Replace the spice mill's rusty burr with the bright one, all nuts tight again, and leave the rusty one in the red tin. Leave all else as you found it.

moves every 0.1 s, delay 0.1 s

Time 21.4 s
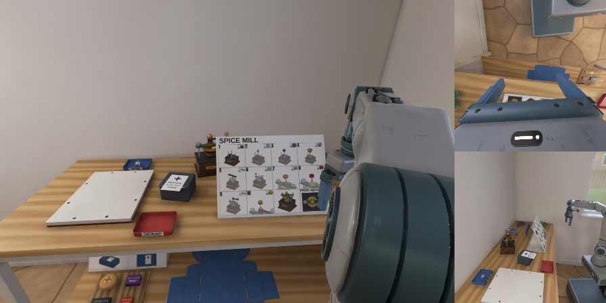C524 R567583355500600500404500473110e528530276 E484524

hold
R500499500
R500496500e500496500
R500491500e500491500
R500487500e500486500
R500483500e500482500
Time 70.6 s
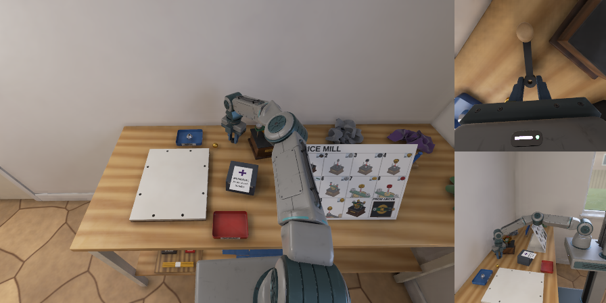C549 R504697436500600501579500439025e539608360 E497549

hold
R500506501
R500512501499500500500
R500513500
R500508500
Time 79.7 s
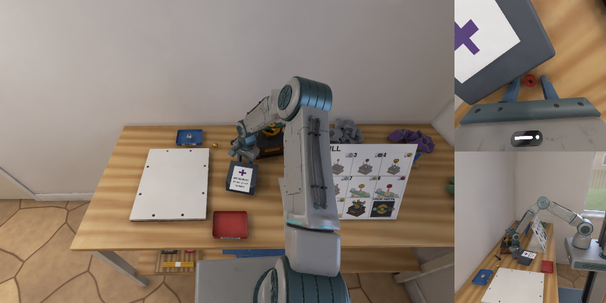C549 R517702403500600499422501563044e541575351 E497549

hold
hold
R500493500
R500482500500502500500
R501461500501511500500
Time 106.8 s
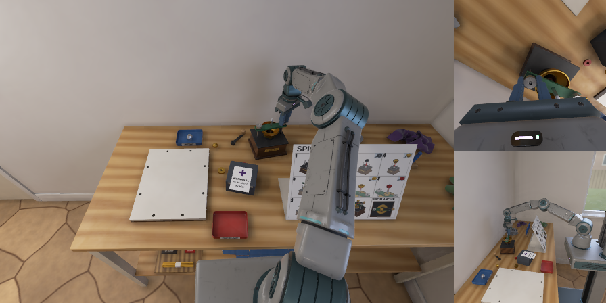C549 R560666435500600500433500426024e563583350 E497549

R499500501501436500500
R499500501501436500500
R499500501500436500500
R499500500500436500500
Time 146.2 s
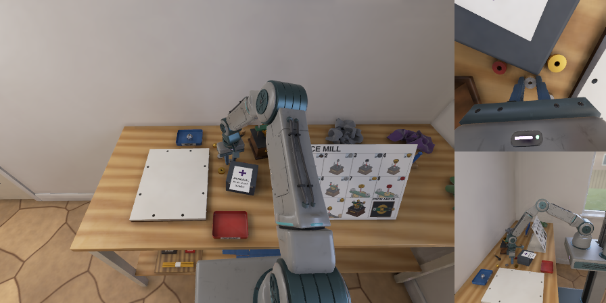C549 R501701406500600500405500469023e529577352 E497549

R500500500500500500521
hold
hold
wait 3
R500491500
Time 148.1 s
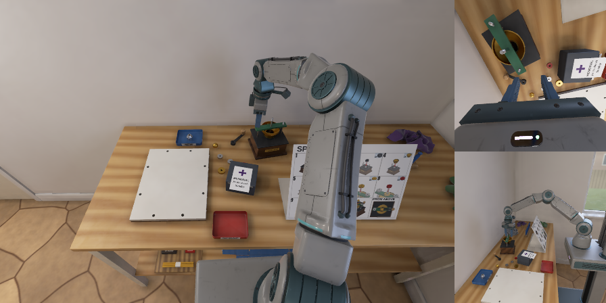C549 R532652424499600500489500401044e554564343 E497549

R541499524501472500500
R525504514500483500500
hold
hold
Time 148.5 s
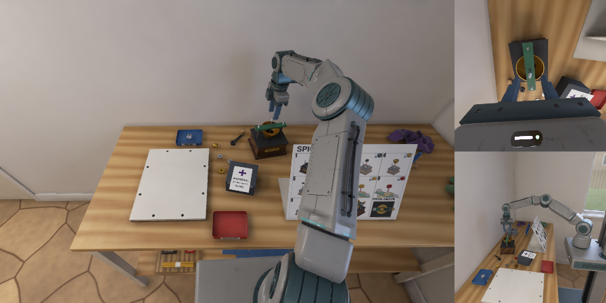C549 R546651432500600499521499402044e560574346 E497549

hold
hold
R500514501501500500500e505506501
R499527500
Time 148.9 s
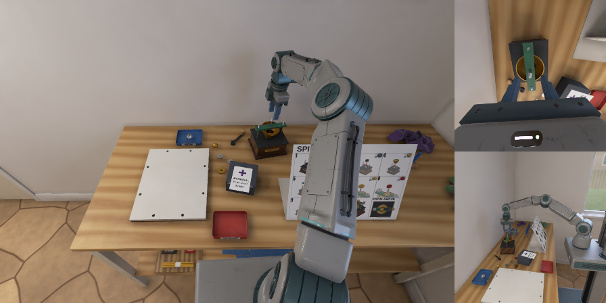C549 R546651432500600500521500402044e560574346 E497549

R500537500
R500534501500501500500
R500527500
R500517500
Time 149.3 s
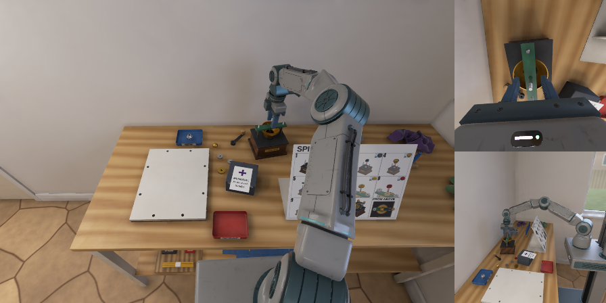C549 R546665432500600500521500402044e562579348 E497549

hold
R500502500
R500500500
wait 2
R500499500500500500460
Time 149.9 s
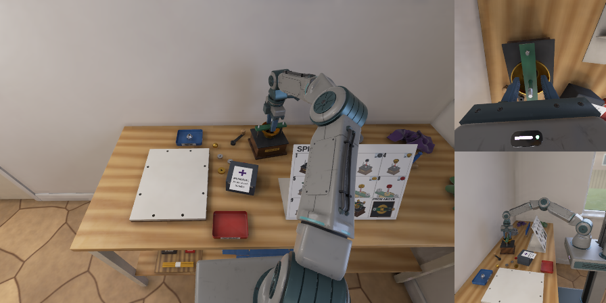C549 R546668432500600500521500402044e562581349 E497549

R500500500500500500460
R500500500500500500460
R500500500500500500490
R500500500500500500490
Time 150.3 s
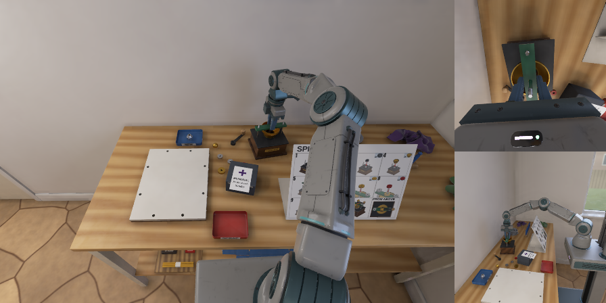C549 R546668432500600500521500402025e562581349 E497549

R500500500500500500490
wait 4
R500484500
R500468500
R500456500
R497456499
R489456497500504500500
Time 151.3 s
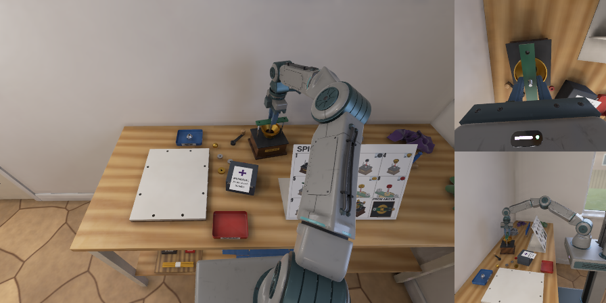C549 R546658432500600500521500402025e561576347 E497549

R477458493500509500500
R459474487500512500500
R447495484500512500500e482484496
R442515483499512500500
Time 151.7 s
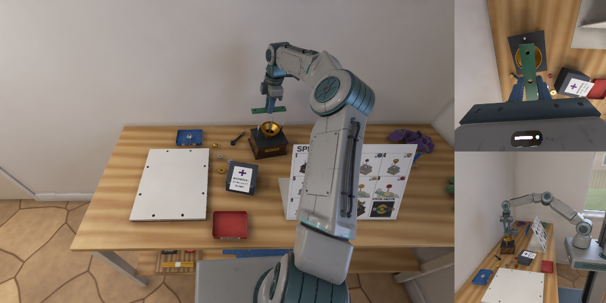C549 R538643430500600501511501401025e556567344 E497549

R445527484499513500500
R452539486500513501500
R461549489500513501500
R473557493500513501500
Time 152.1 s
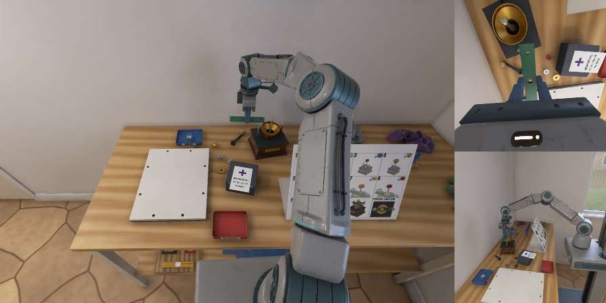C549 R515653423500600500493500400025e548566345 E497549

R482561495500513500500
R490563497500512500500
R495563499500512500500
R499557500500511500500
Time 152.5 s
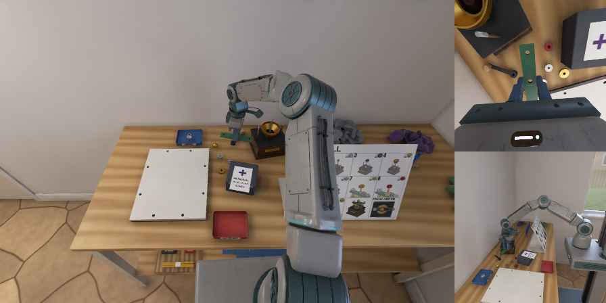C549 R507677421500600500475500403025e542575351 E497549

R500548501501510500500e497529511
R501527500e500517506
R501510500
hold
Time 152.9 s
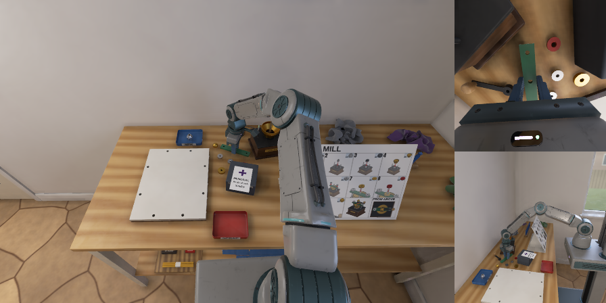C549 R506697420500600500463500407025e540587355 E497549

hold
hold
R500506499
R500512499
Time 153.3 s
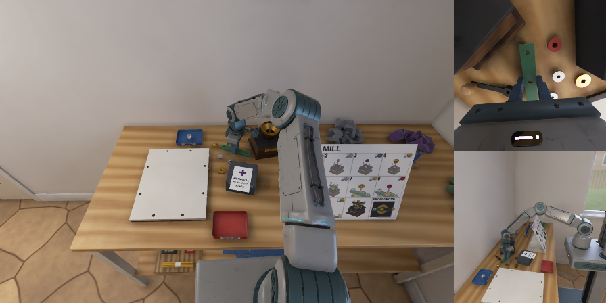C549 R506697421500600500463500407025e540587356 E497549

R500513500499501500500
R500508501
R500503500500500500500
hold
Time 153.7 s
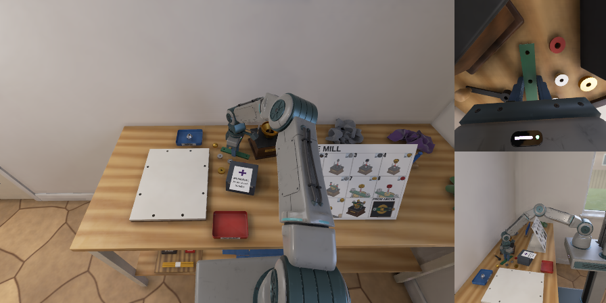C549 R507701421500600500462500407025e539590357 E497549

hold
R500501499500500500518
hold
R500501500
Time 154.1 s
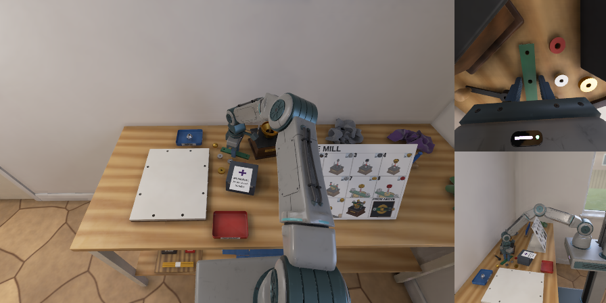C549 R507702420500600500462500407044e539590357 E497549

hold
hold
hold
R500493500
R500484500500503500500
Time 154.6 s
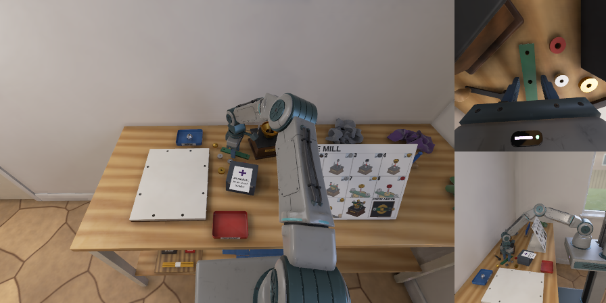C549 R507702421500600500462500407043e539590357 E497549

R500467500500520500500
R500452499500539500506
R500442499500551500500
R502441499499554500520
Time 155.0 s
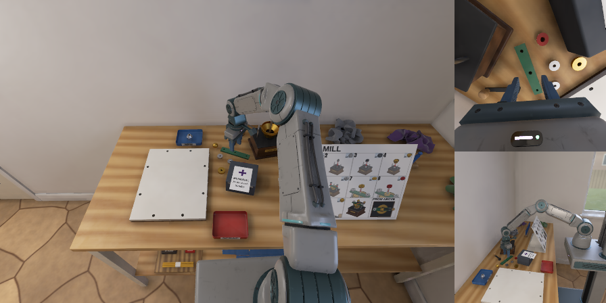C549 R506687420500600500433500426049e538581354 E497549

R506442501499554500500
R510443503500554500516
R519446505500554500500e500474485
R529452508500554501516e505481488
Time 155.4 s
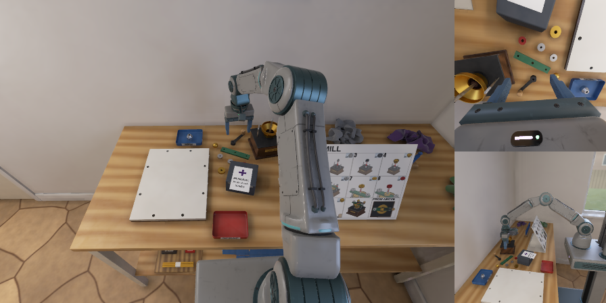C549 R509664421500600501400500493081e534566346 E497549

R542465512499554501500
R549477514499554500506
R554489515499554500500
R555497516500553500500
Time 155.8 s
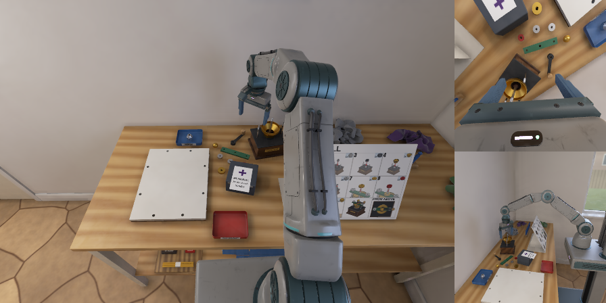C549 R526650426500600500423500564103e536561343 E497549

R552503515500548500500
R542506512500540500500
R525505507500525500500
hold
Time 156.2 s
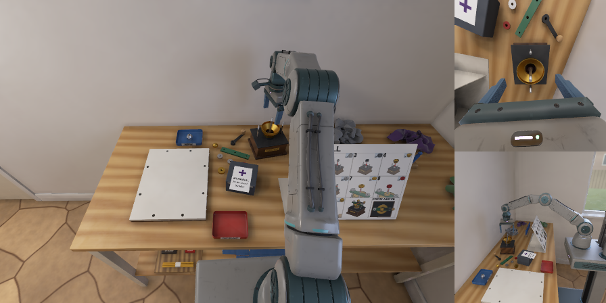C549 R545651432500600500476500597103e541567346 E497549

hold
hold
hold
hold
R500516500
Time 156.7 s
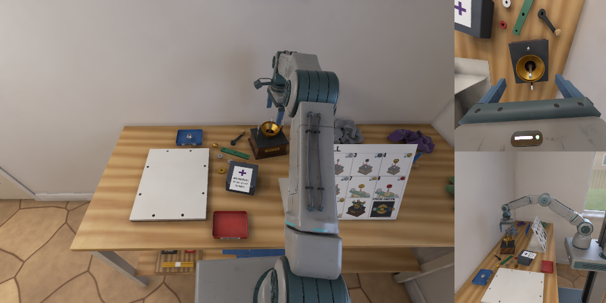C549 R546652432500600500479500598103e541568347 E497549

R501532500
R501544501
R500541501
R500533500
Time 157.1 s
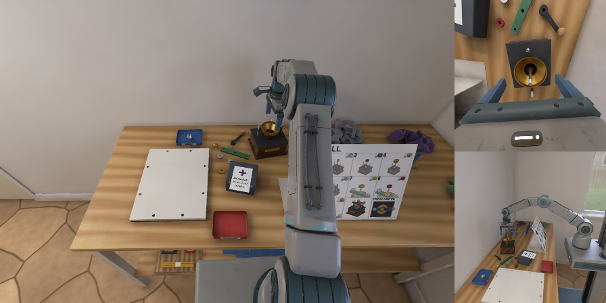C549 R546662432500600500479500598103e541572349 E497549

R500521500
R500510500
R500503500
hold
